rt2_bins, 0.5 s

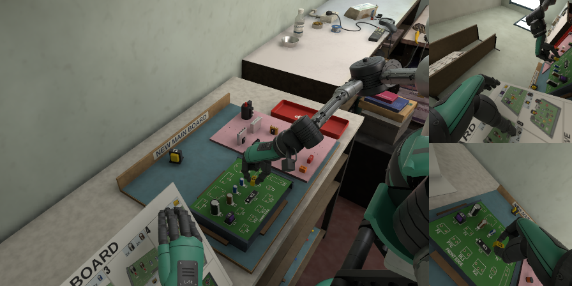R 427 24 96, 7 1 -100, 96 26 7, 0, tips 15 36 124, 16 58 125, 7 45 63, -10 42 56, -22 42 51. L 397 362 220, 74 -33 -59, -27 65 -71, 96, tips 15 12 123, 21 -106 124, 4 -106 125, -13 -107 122, -28 -104 102. Base. Camera 106 604 765, 48 -61 -63, -80 -60 -3

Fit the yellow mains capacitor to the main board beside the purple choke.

0 123 184 120 128 129 78 255 128 128 128 128 128 128 128 128 128 128 128 128 128 128 128 128 128 128 128 128 128 0 128 128 128 128 128 128 128 128 128 128 128 128 128 128 128 128 128 128
